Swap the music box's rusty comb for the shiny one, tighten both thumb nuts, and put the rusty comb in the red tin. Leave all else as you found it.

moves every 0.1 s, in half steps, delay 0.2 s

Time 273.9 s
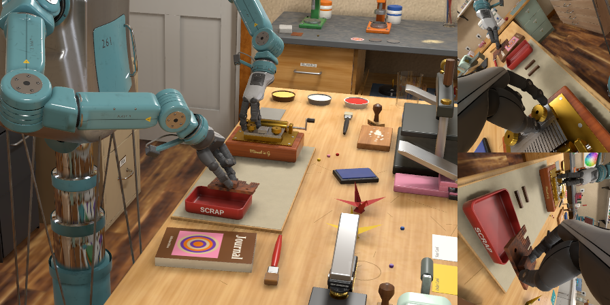C521 R505660625554582480527506596008t516530624i516562626m507545563e408607590 L519664725500600500524500597006t500468624i531438625m507455569e498578800

Lt512502499i488498499
Lt507496499i494505499
Lt502489498i499511498
Lt501487498i501513498
Lt498489498i502512498
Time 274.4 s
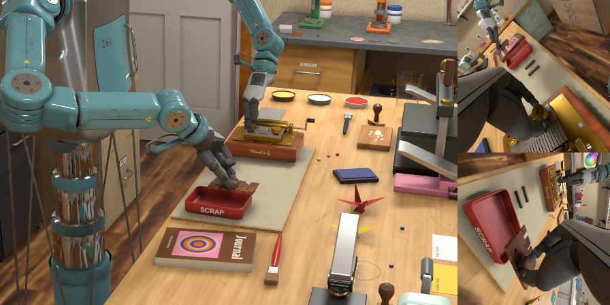C521 R505660625554582480527506596008t516530624i516562626m507545563e408607590 L519664725500600500524500597013t517472624i515433625m507455569e498578800

Li503512497
Lt497488497i504512497
Lt496488497i504512496
Lt496486497i505513496
Lt496485497i504513496
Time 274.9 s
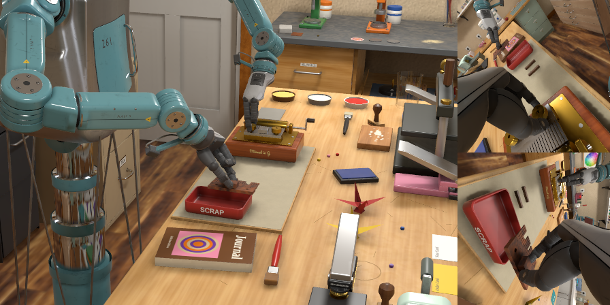C521 R505660625554582480527506596008t516530624i516562626m507545563e408607590 L519664725499600500524500597010t513471624i518435626m507455569e498578800

Lt498485498i504514497
Lt500485498
Lt501486498i499514497
Lt497498500i503502500
Lt495502500i504499500
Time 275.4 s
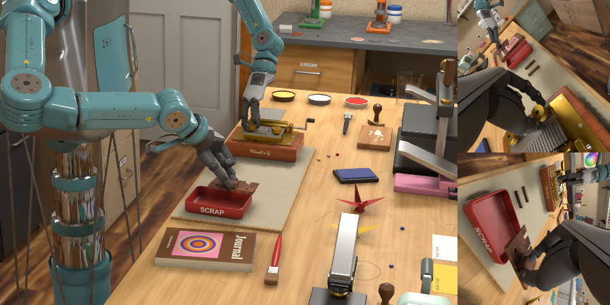C521 R505660625554582480527506596008t516530624i516562626m507545563e408607590 L519664725499600500524500597002t503465624i528440626m507455569e498578800

Li503497500
Lt501505500i498495500
Lt508507500i491492500
Lt514508500i486493500
Lt515506499i487496499
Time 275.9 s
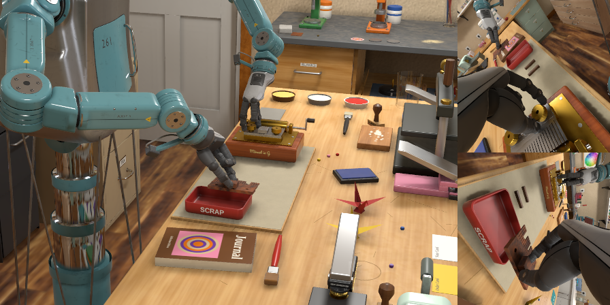C521 R505660625554582480527506596008t516530624i516562626m507545563e408607590 L519664725500600500524500597009t503470625i528435626m507455569e498578800

Lt509499499i492502499
Lt504492498i498509498
Lt501487498i501513498
Lt498488498i502512498
Lt497489498
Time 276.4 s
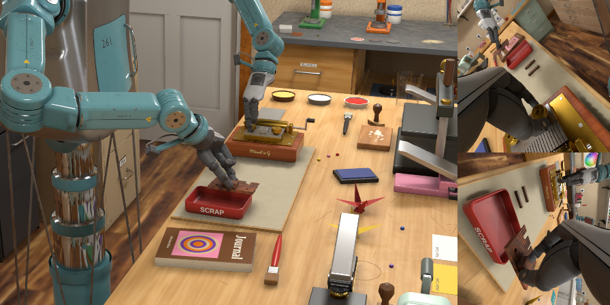C521 R505660625554582480527506596008t516530624i516562626m507545563e408607590 L519664725500600500524500597011t517471624i515435625m507455569e498578800

Lt497489497i503512497
Lt497488497i504512497
Lt496487497i505513496
Lt496486497i505513496
Lt497485498i503514497
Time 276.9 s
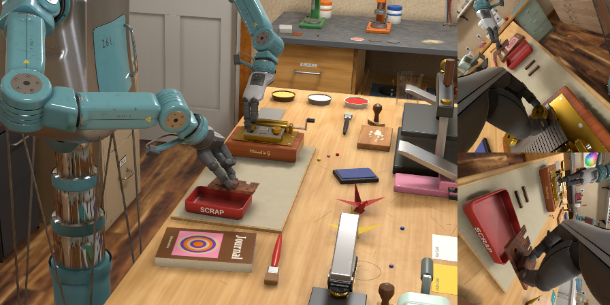C521 R505660625554582480527506596008t516530624i516562626m507545563e408607590 L519664725499600500524500597010t511470624i520436626m507455569e498578800

Lt499485498i502514497
Lt501486498
Lt497497500i503503500
Lt496500500i504500500
Lt495502500i504498500
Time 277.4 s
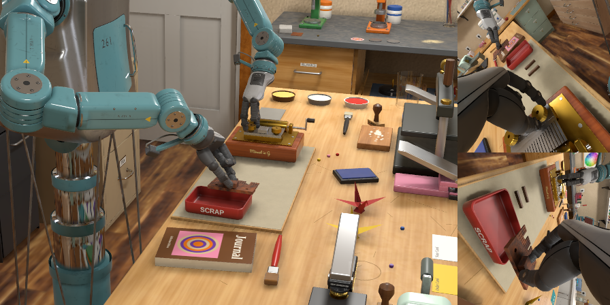C521 R505660625554582480527506596008t516530624i516562626m507545563e408607590 L519664725499600500524500597002t503465624i529440626m507455569e498578800

Lt499504499i501496499
Lt505507499i494493499
Lt512508500i487492500
Lt515506500i485494500
Lt511501500i489500500
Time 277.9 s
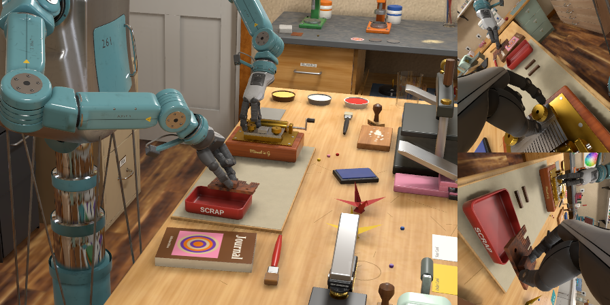C521 R505660625554582480527506596008t516530624i516562626m507545563e408607590 L519664725500600500524500597013t506472624i525433625m507455569e498578800

Lt506494499i496506499
Lt502489498i500512498
Lt501487497i502513497
Lt498489498
Lt497489497i503512497
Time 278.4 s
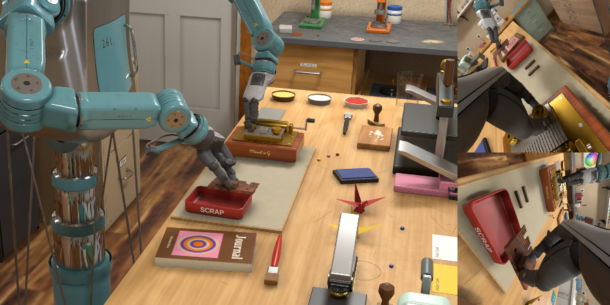C521 R505660625554582480527506596008t516530624i516562626m507545563e408607590 L519664725500600500524500597011t517471624i515435625m507455569e498578800

Lt496488497i504512497
Lt496488497i505512497
Lt497487498i505513497
Lt497486498i504514497
Lt499485498i503514497
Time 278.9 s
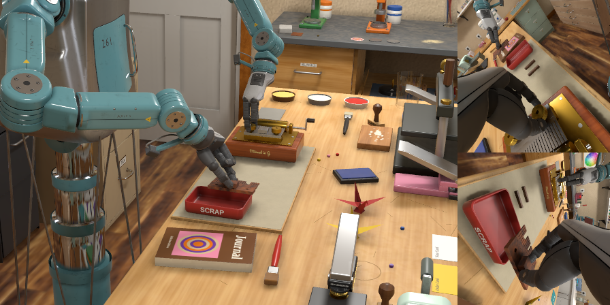C521 R505660625554582480527506596008t516530624i516562626m507545563e408607590 L519664725499600500524500597009t510469624i521436626m507455569e498578800

Lt500485498i501514497
Li499513496
Lt497499500i503501500
Lt496502500i504498500
Lt497503500i502497500
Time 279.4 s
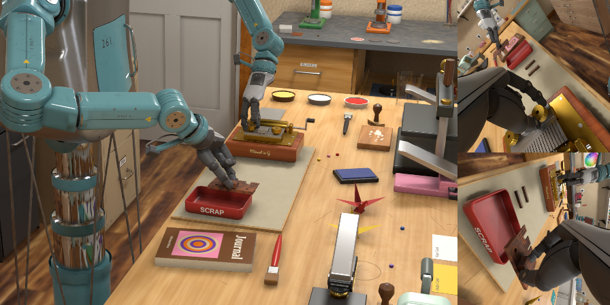C521 R505660625554582480527506596008t516530624i516562626m507545563e408607590 L519664725499600500524500597001t502465624i529441626m507455569e498578800

Lt502506500i497494500
Lt509508500i490492500
Lt514507500i485493500
Lt513504499i487497499
Lt508498499i493503499
